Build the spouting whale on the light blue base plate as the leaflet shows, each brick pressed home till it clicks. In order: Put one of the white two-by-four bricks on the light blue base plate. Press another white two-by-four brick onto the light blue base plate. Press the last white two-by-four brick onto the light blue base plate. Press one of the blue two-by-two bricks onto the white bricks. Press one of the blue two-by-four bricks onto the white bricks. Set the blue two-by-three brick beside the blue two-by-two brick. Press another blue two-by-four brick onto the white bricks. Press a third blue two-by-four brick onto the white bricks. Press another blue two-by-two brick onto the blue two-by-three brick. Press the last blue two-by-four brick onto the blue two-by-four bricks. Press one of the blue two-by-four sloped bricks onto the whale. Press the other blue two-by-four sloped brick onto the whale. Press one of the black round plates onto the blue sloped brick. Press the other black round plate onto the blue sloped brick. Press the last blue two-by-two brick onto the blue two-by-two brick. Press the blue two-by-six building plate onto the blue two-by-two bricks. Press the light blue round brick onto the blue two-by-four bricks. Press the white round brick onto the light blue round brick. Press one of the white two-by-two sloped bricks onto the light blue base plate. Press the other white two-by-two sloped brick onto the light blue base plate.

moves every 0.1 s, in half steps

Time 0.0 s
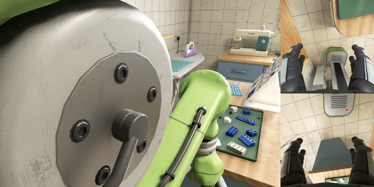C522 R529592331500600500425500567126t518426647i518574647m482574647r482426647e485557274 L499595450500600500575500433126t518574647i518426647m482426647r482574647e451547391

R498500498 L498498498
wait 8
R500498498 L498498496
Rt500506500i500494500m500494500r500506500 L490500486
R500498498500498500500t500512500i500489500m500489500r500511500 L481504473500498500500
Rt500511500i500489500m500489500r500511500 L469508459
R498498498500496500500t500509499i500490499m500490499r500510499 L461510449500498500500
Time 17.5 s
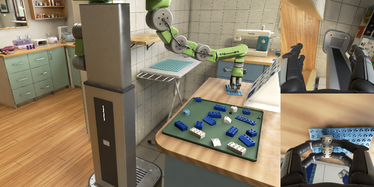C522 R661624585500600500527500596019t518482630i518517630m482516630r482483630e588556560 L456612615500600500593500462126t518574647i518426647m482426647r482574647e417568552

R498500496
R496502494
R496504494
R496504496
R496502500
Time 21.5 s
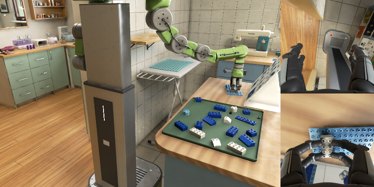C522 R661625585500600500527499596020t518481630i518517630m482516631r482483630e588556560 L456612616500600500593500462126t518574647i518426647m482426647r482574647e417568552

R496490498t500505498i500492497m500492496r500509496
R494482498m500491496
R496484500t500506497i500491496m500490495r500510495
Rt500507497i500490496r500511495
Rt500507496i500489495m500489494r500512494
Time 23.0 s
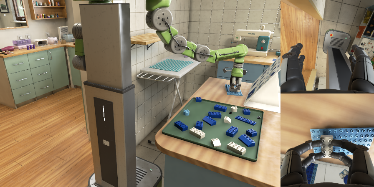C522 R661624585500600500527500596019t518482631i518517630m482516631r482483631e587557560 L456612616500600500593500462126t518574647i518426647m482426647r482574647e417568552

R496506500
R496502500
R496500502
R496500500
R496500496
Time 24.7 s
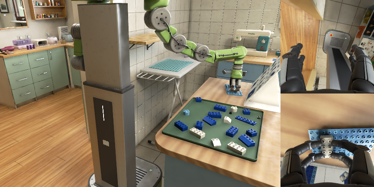C522 R661626585502600501527498596020t518481628i518517628m482516629r482482629e588557560 L455612615500600500593500462126t518574647i518426647m482426647r482574647e417568552

R496558498
R496552498i500486495r500515494
R496528498
R496502498
R496498498
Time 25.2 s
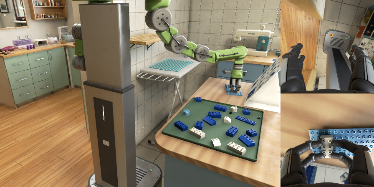C522 R661626585500600500527500596020t518481629i518517630m482516630r482483630e588557560 L456612616500600500593500462126t518574647i518426647m482426647r482574647e417568552

hold
hold
hold
hold
R498500500
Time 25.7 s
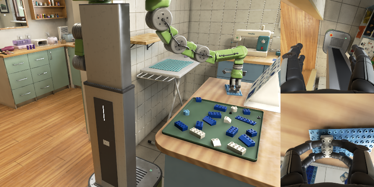C522 R660626585500600501527499596019t518482630i518517630m482516630r482483630e587558560 L456612615500600500593500462126t518574647i518426647m482426647r482574647e417568552

R498500500
R496500498
R490500492500494500500
R480500483500488500500
R471500475500480500500
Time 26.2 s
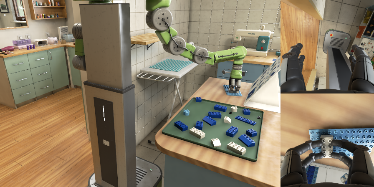C522 R658626582500600501521499598019t518482630i518517630m482516630r482483630e585560559 L456612616500600500593500462126t518574647i518426647m482426647r482574647e417568552

R463500469500474500500
R457500463498468500500
R453500461498466500500i500485492
R453500461500464500500
R453500463500464500500
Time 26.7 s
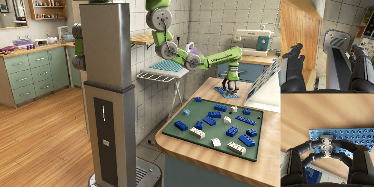C522 R646626573500600501490499600019t518482630i518517630m482516630r482483630e573568552 L456612615500600500593500462126t518574647i518426647m482426647r482574647e417568552

R451500463500464500500
R451500463500464500500
R451500465500464500500
R453500467498464500500
R457500469498466500500
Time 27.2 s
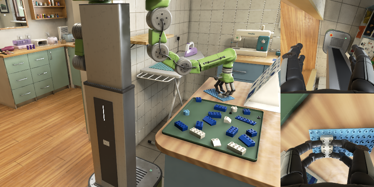C522 R634626563500600500458500591019t518482630i518517630m482516630r482483630e560573547 L456612615500600500593500462126t518574647i518426647m482426647r482574647e417568552

R461500473500470500500
R468500481500476502500
R478500487500484500500t500507496i500489494m500489494r500511494
R488498492500492500500t500502498i500496498m500496498r500504498
Rt500499500i500501500m500501500r500499500
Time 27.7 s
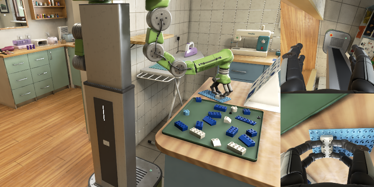C522 R628626559500600500445500583020t518482630i518517630m482516631r482483630e553574544 L456612615500600500593500462126t518574647i518426647m482426647r482574647e417568552

R498498500t500498500
Rt500498500i500502500m500503500r500498500
Rt500497500i500503500m500503500r500497500
Ri500504500m500505500r500496500
hold
Rt500500501
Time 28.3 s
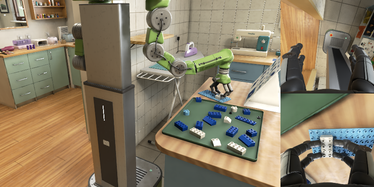C522 R628626559500600500444500583028t518478630i518522630m482521631r482478630e553574544 L456612615500600500593500462126t518574647i518426647m482426647r482574647e417568552

R500498500
hold
R500500502
hold
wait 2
R494488492500516500500
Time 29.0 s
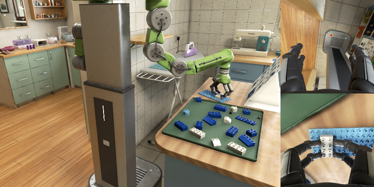C522 R628626559500600500444500583028t518478631i518522630m482522631r482478631e553574544 L456612615500600500593500462126t518574647i518426647m482426647r482574647e417568552

R491476480500532500500t501500500
R481474459500536500500
R474478439500536500500
R466480419500538500500
R462482409500538500500
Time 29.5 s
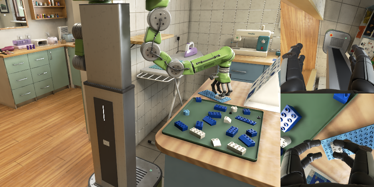C522 R624621549500600501471499596028t519478631i518522630m482522631r482478631e547574540 L456612615500600500593500462126t518574647i518426647m482426647r482574647e417568552

R460486405498538500500
R460488405498536502500
R460492405498536502500
R458494403498538502500
R460494403498538502500e480492487
